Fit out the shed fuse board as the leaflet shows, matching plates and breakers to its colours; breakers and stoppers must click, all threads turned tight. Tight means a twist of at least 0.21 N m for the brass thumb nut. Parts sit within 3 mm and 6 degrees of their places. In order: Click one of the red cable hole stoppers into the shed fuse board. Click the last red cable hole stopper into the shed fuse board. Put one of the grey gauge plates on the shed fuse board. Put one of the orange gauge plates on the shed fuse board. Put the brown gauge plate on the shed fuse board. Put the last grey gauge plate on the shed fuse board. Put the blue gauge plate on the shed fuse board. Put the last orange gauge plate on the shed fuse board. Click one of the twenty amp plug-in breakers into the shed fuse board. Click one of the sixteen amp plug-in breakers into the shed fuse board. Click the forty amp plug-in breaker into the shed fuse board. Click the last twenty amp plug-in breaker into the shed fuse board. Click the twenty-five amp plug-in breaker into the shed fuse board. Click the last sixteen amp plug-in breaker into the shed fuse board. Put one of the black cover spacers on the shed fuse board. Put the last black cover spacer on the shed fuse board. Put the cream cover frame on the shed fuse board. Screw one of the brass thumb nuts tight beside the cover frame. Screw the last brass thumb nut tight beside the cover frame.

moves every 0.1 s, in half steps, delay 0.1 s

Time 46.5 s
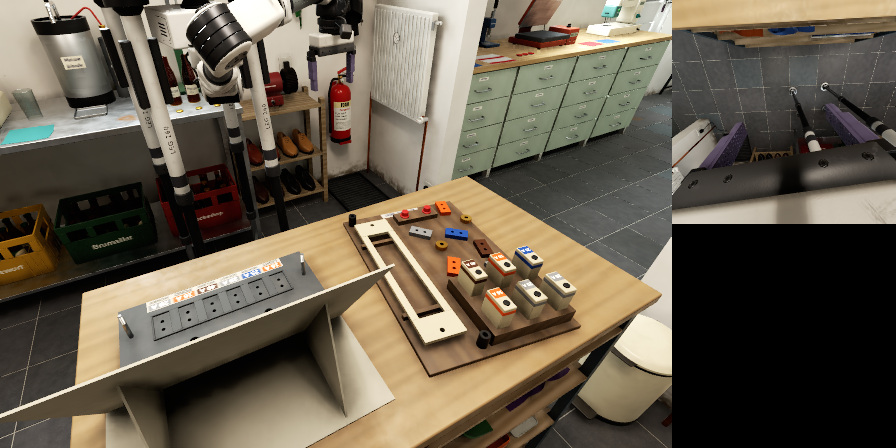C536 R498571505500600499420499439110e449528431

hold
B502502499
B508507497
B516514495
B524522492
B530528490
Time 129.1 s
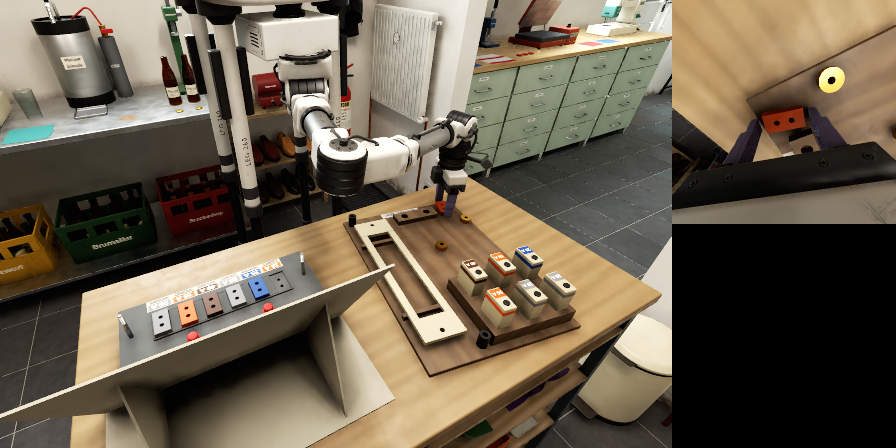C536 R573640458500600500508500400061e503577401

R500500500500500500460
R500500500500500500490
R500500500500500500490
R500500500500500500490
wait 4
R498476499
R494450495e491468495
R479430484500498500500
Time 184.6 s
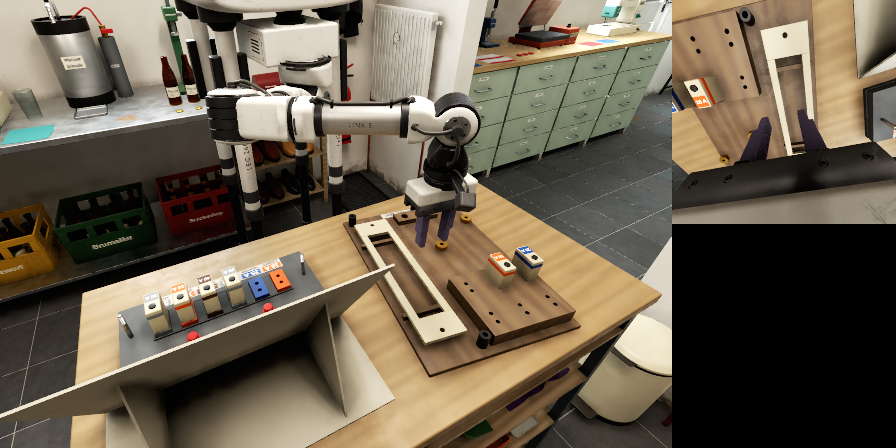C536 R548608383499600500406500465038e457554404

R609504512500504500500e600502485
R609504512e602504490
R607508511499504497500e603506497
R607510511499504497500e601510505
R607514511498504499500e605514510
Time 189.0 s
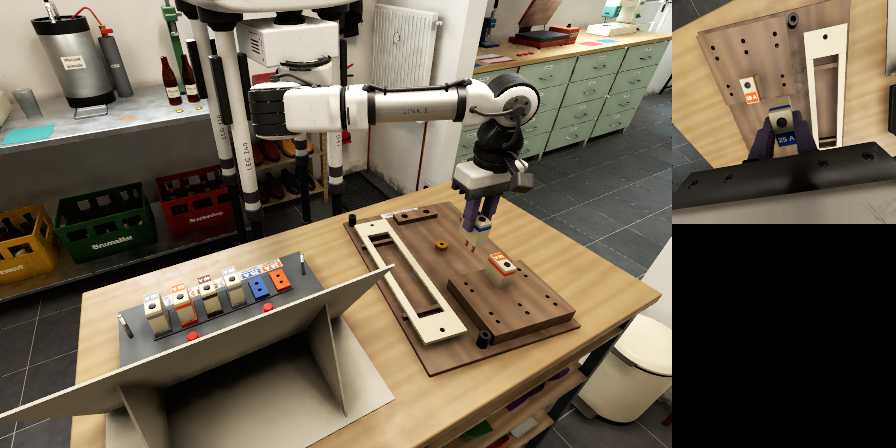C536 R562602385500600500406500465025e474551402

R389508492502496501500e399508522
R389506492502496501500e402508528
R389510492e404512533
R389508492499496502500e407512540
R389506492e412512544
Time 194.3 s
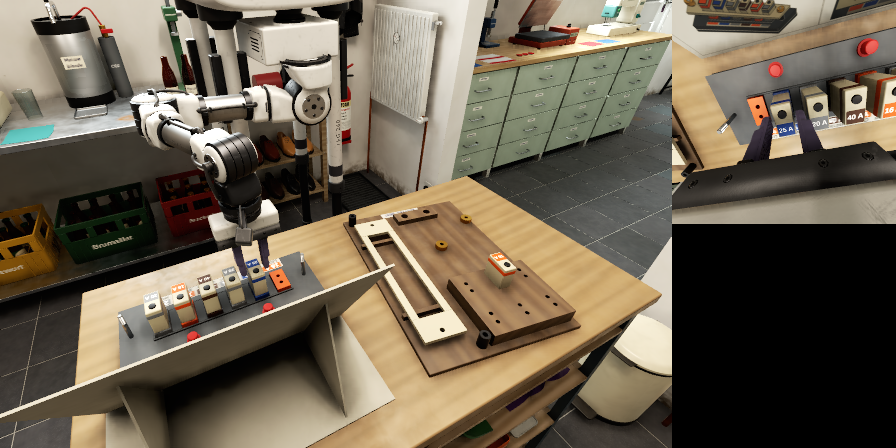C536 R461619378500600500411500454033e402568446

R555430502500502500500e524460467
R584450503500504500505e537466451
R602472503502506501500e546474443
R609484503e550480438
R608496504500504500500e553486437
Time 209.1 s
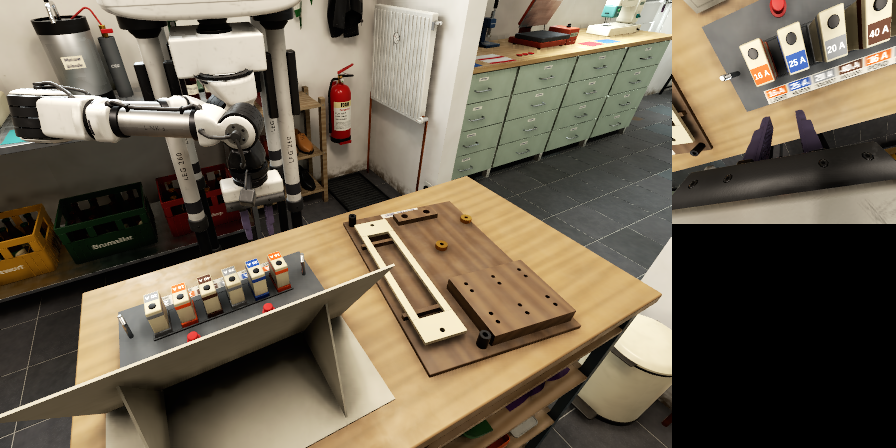C536 R463616401499600500407499463033e371555410

R587514568501494498500e596480426
R587514568e610482429
R587514568501496498500e621482435
R585514572501494498500e631484444
R583514574500494500500e635484456
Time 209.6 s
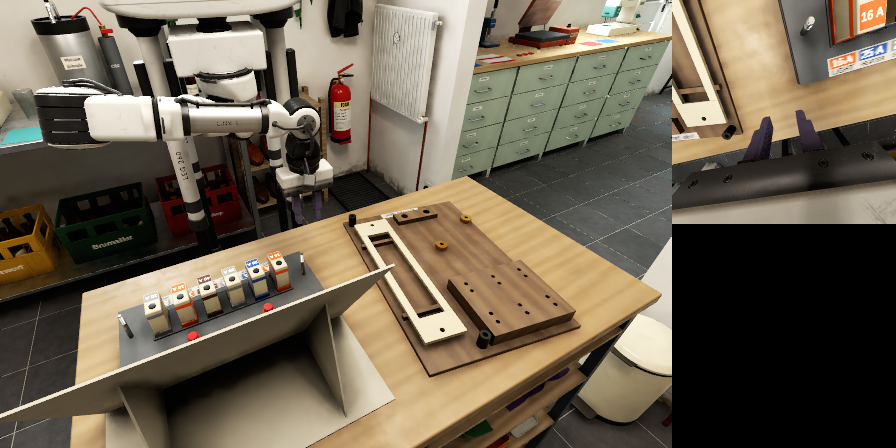C536 R486620420500600500409500459033e399549390

R581516573500494500500e640488467
R581522573e642496476
R576528570501496498500e637502487
R556534551e604510494
R534536533501498498500e567516498
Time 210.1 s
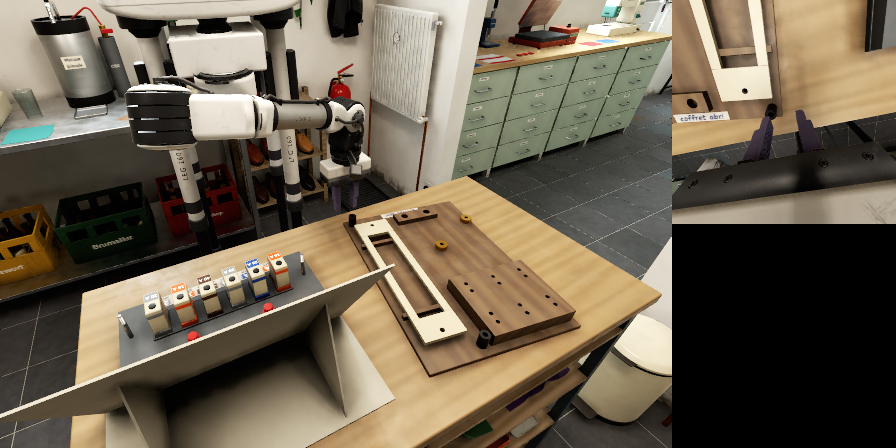C536 R508627440500600499411499455033e442547382

R516524515e532512499
Re508504500
hold
hold
R501518498
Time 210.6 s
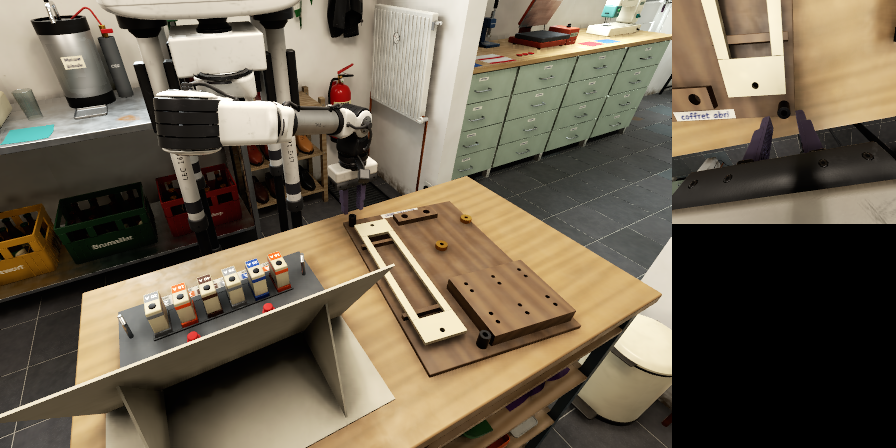C536 R510630442500600500411500454033e447548382

R501536496
R501540496
R501534498
R500520500
hold
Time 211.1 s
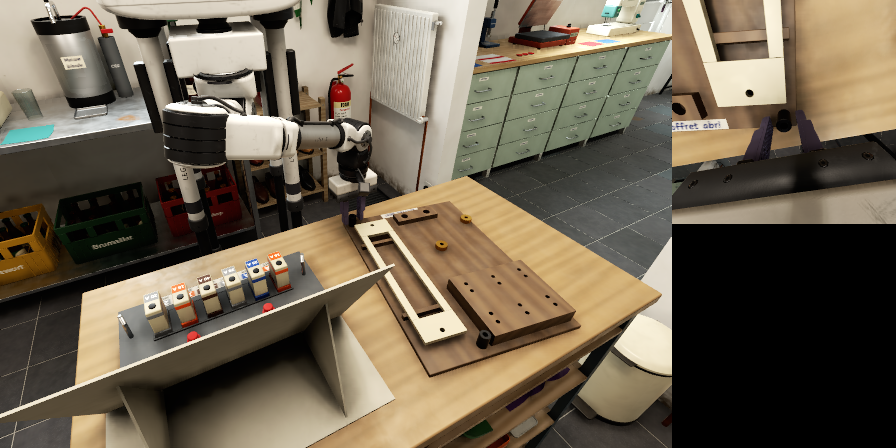C536 R510639441500600500411500454033e448553380

hold
R500500500502500501467
R500500500
R500500500500500500500
hold
hold
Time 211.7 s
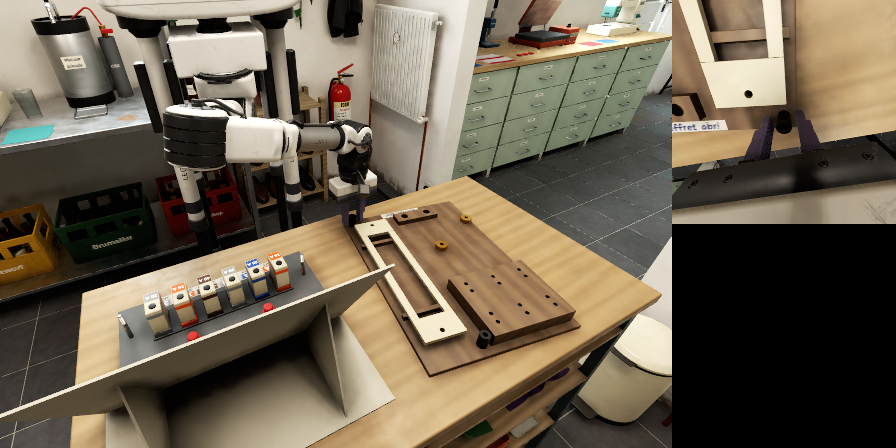C536 R510639441500600500411500454025e448553380

hold
hold
hold
R497476497
R490452491e472470504
R472440475e436464507
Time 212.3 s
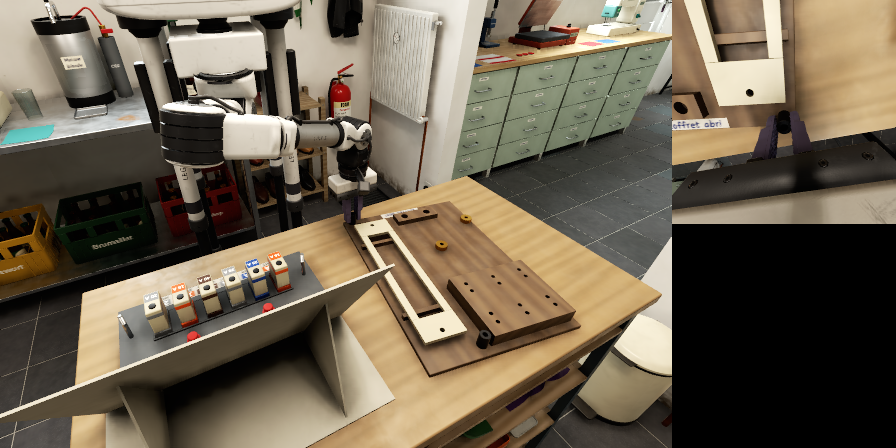C536 R510635441500600500411500454018e447552380

R451438459e402492501
R435450444e376524498
R427464435e366524510
R424476432e364516524
R422482430e367512537
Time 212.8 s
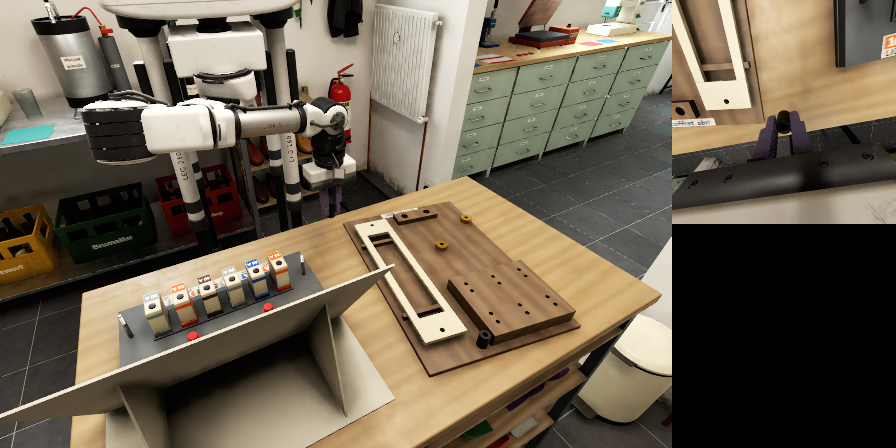C536 R495622428501600500411501454018e420551382

R422486430e372514547
R420490431e380518555
R422488432e391518560
R422488430e403518564
R422488430e414512569
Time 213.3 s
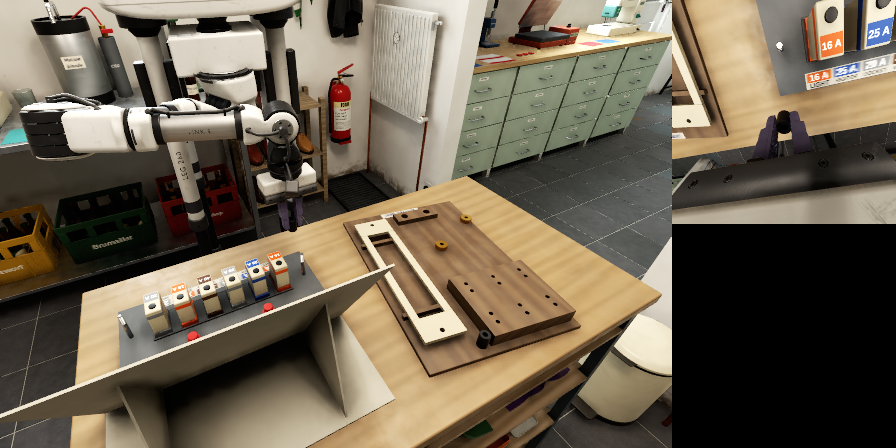C536 R474618409501600501411501454018e386556395

R422488430e425498572
R422488432e437500567
R422488432e447508560
R422490432e457514554
R422488430e465512548
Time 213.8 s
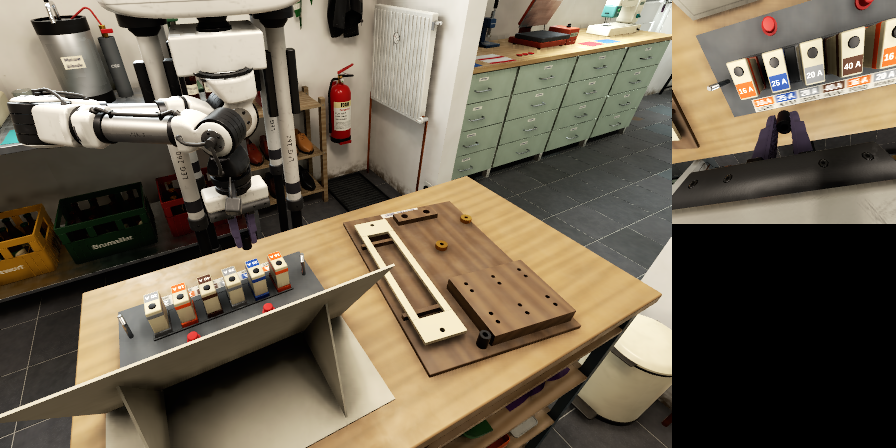C536 R452615390500600501411501454018e366559413

R424488430e472510540
R424488432e478508533
R422488432e484506527
R422488432e488504519
R422490432e492504512
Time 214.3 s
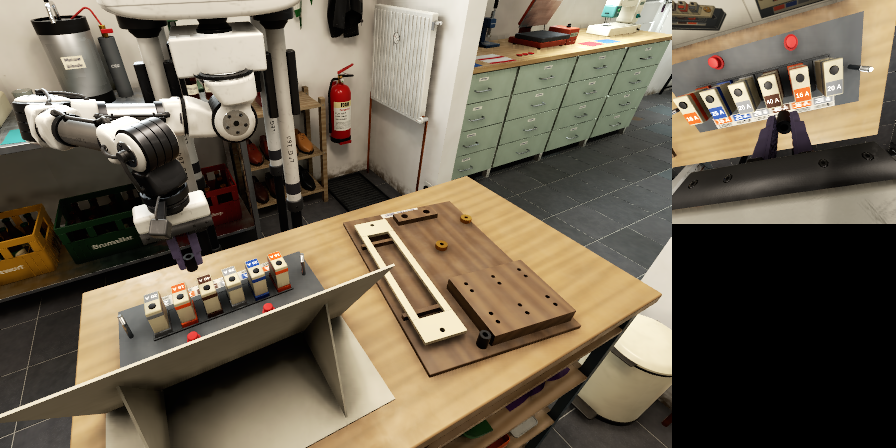C536 R431612372500600501411501454018e359562424

R424492432e496504507
R424498432e499506502
R428506433e501508496
R444518449e502510494
R465524469
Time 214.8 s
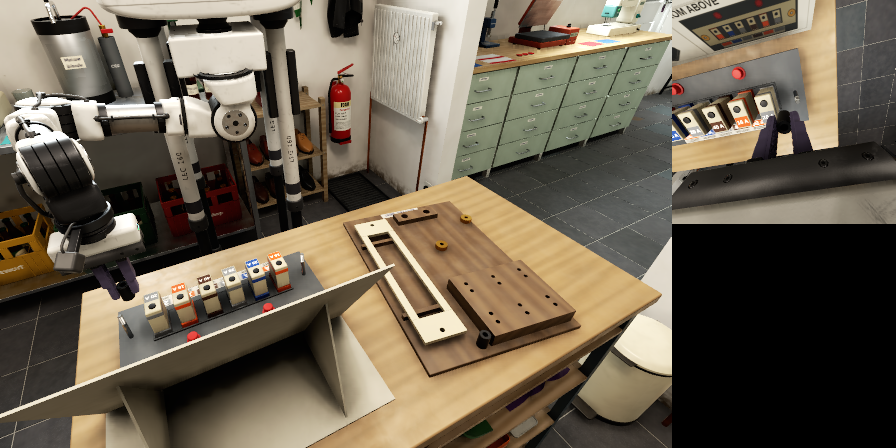C536 R411611354500600501411501454018e358564426

R484518485
hold
hold
R502500501
hold
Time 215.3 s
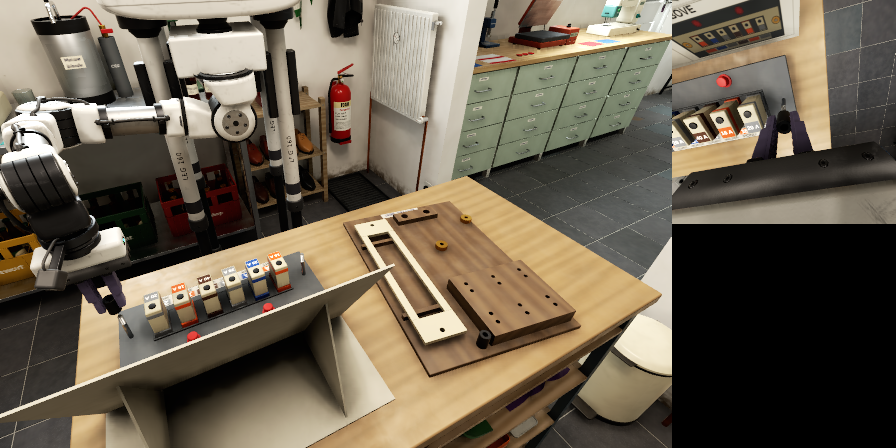C536 R408615351500600500411500454018e358565425

hold
R502500501
hold
R502500499
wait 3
R499508502
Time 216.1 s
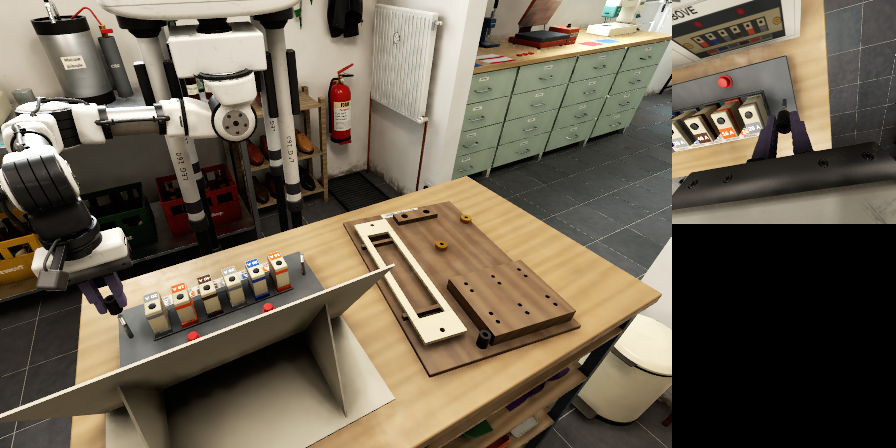C536 R408615351500600501411500454018e358565425

R499518502
R499520502
R499516502
R500510500
hold
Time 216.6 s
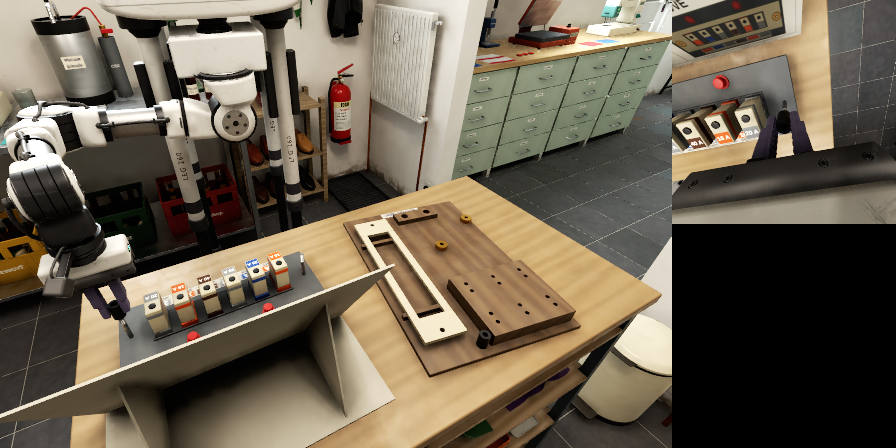C536 R408618351500600500411500454018e357568425

hold
hold
R498520501502500501507
R498542501
R500552500500500500500e498522501
R502550501e497518503
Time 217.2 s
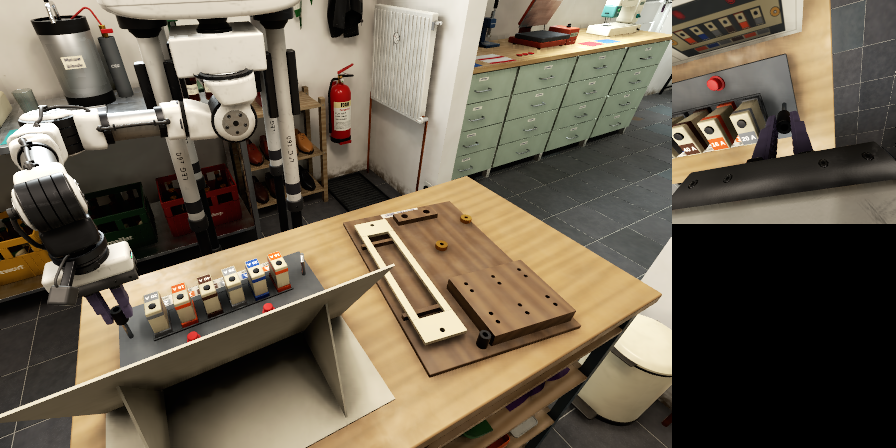C536 R408623351500600501411500454018e357570425

R500542500
R500528500
R500514500
hold
hold
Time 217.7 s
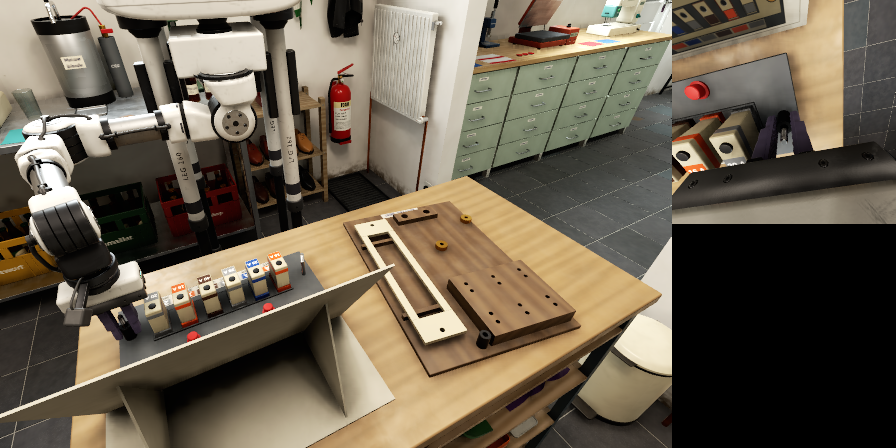C536 R408632351500600501411500454019e357574425

R500500500500500500510
R500500500500500500508
hold
hold
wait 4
R500476500
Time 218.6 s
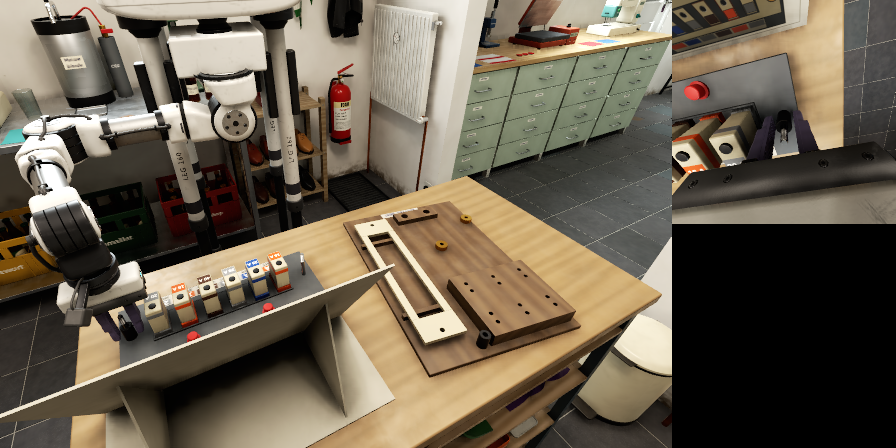C536 R408632351500600501411500454027e357574425

R502450501
R510426503
R523414507500500500505e509452492
R554426515500502500500e515454484
R583452524e521468471
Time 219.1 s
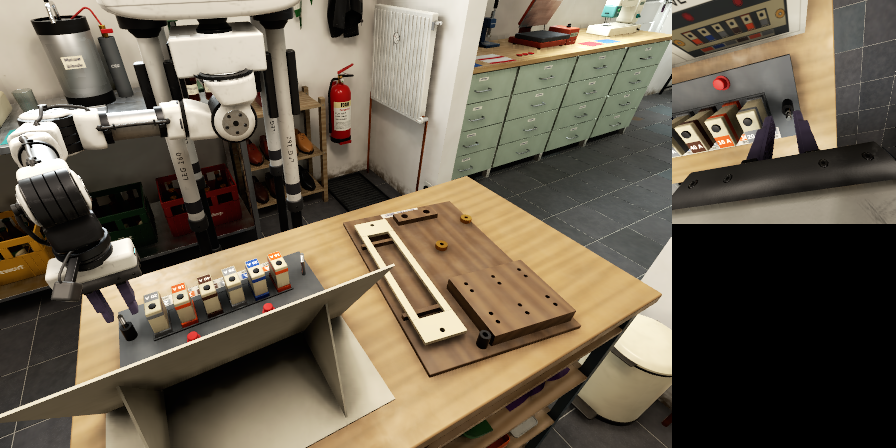C536 R410618352500600501411500454027e358567425

R601482527500502500500e526484460
R606502528500504500500e530490454
R608510529e537494450
R607510526501504498500e543494446
R607510525501508498500e550494442
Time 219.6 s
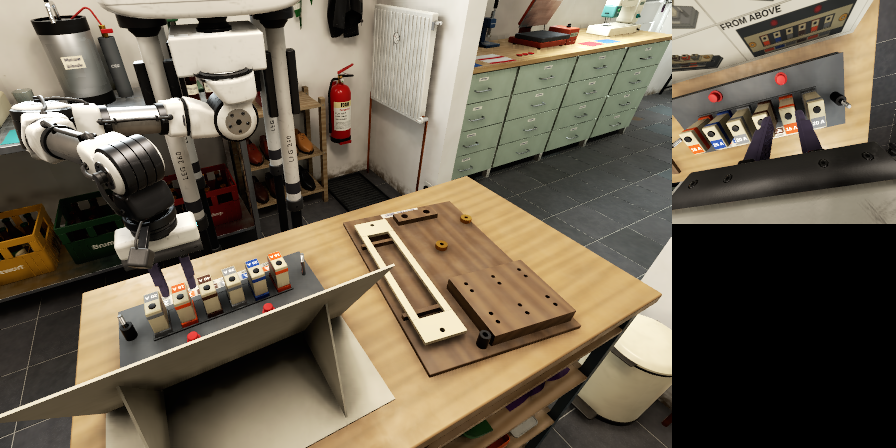C536 R436613359499600500410499457032e365562414

R609510521500512500500e557492437
R609510519500514500500e566494438
R610510515501516498500e573492440
R609510510501520498500
R610508507500524500500
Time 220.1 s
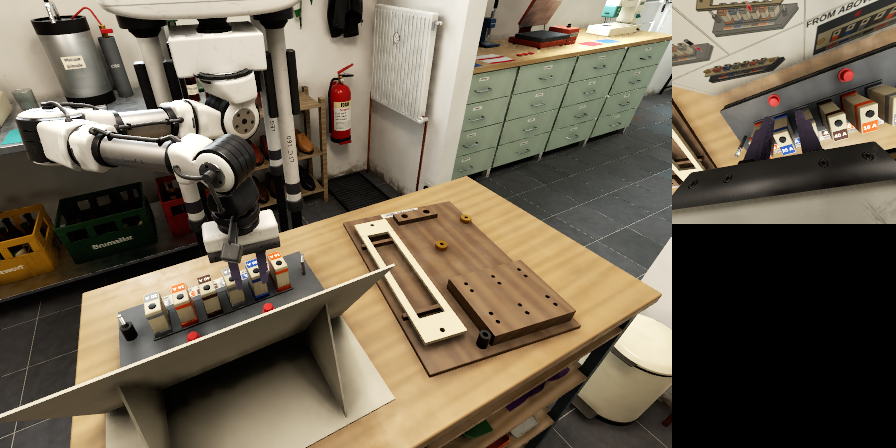C536 R466616364499600501405500467032e382560397

R612508503500528500500
R610510500500530500500e595494452
R609510498501532498500e596492461
R608510493499536498500
R603510490498538499500
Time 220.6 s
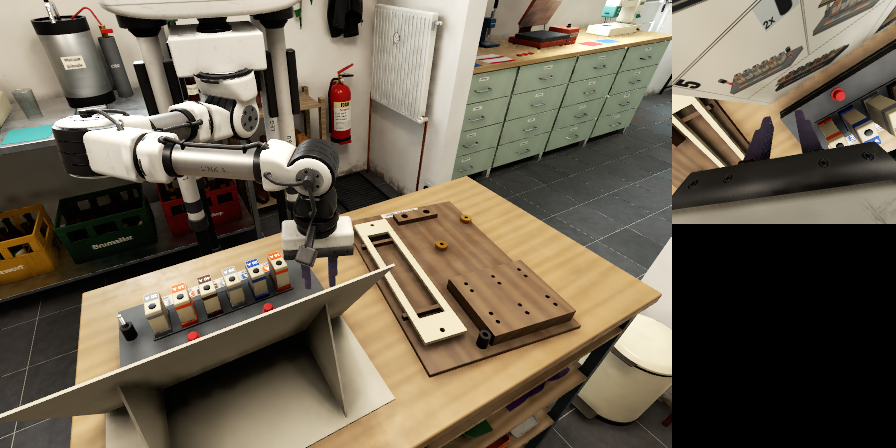C536 R495618365499600501400499493032e407558383

R597508488500538500500
R591508487500538500500e589500486
R588508484498538499500e586500491
R582506482498538499500e582504496
R578508483500538500500e579506500
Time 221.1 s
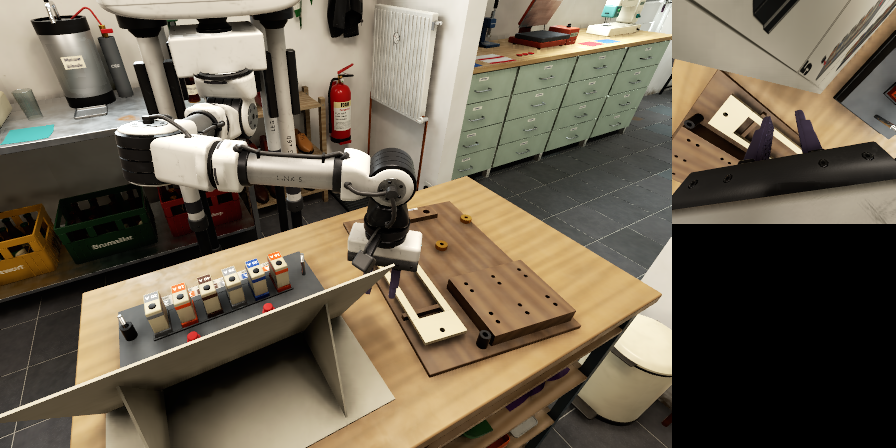C536 R522620362499600501404499529032e433559378

R574508480500538500500e576506503
R573506479499538498500e575508507
R569508478498538499500e574512511
R569506478498538499500e575512515
R569506478500538500500e578510518
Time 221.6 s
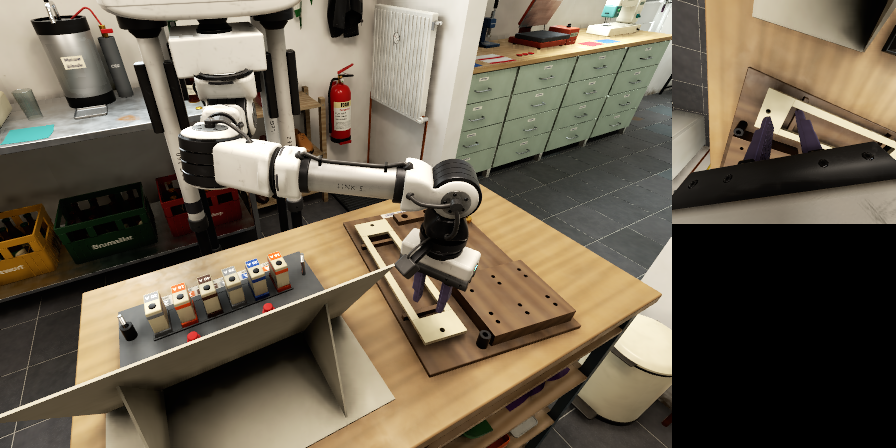C536 R544622356499600501423499564032e459562381

R568510480500538500500e581514523
R569516478498538499500
R566524479498536499500
R551532483498528499500
R532538490498518499500
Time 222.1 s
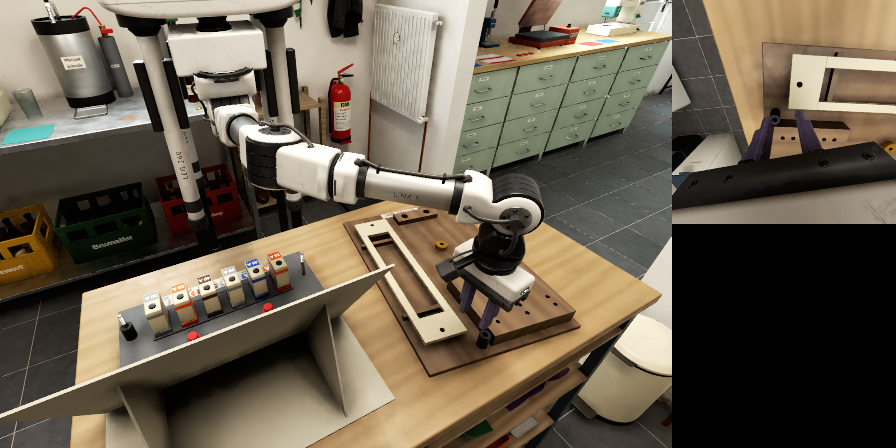C536 R561625351500600501447499585032e478566387

R514526494
hold
hold
R501498498500500500500
hold
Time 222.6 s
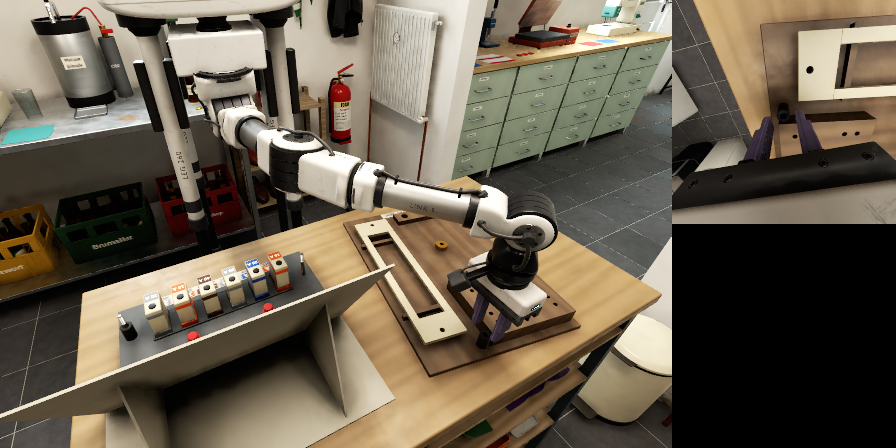C536 R565631350500600500454500589032e484570390

R500500500
R500504500
R500518500
R502534501
R502538501
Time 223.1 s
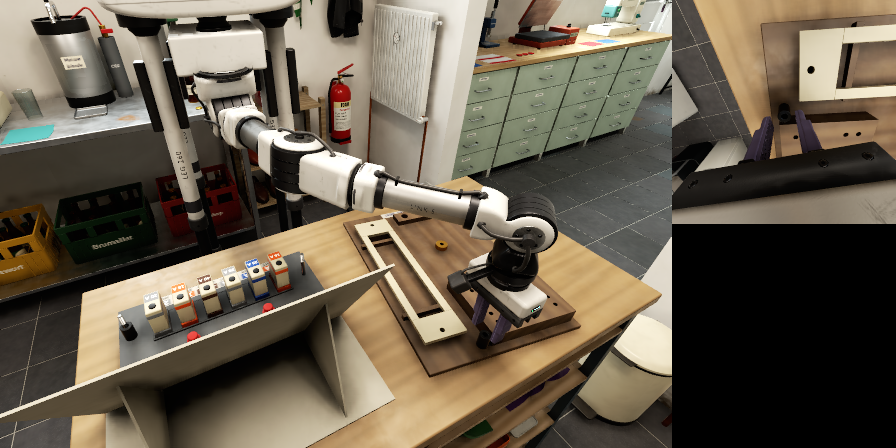C536 R565632350500600500454500589032e485571390

R502534501
R500518500
R500506500
hold
R500500500500500500468
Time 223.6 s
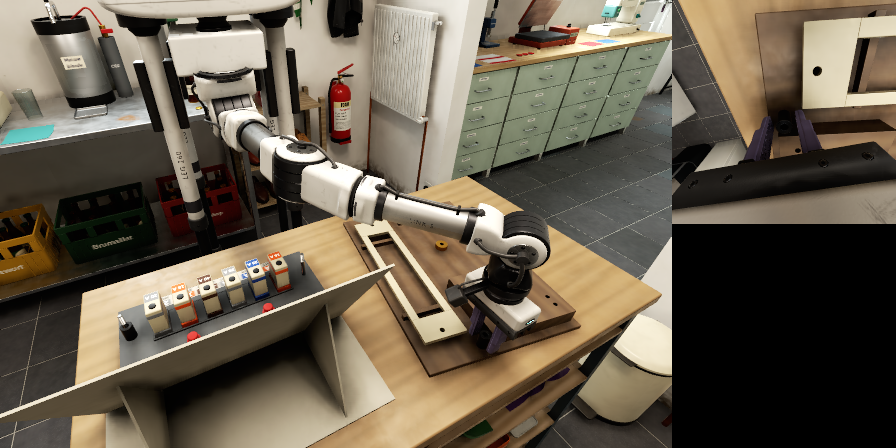C536 R566639350500600500454500589032e485574390

hold
hold
hold
hold
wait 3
R493480504500498500500
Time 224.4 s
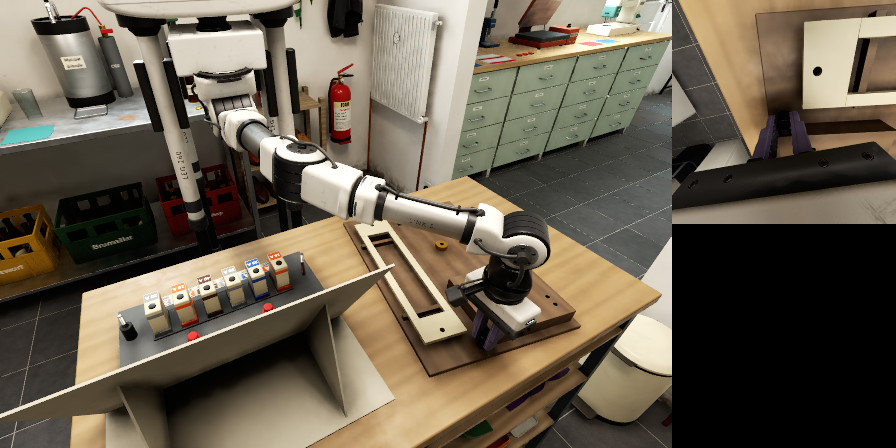C536 R566639350500600500454500589018e485574390

R481460509500494500500e466468482
R457450521501484498500e431456466
R432450533500474500500e403456460
R416458538502470501500e392462463
R411464541502468501500e394466470
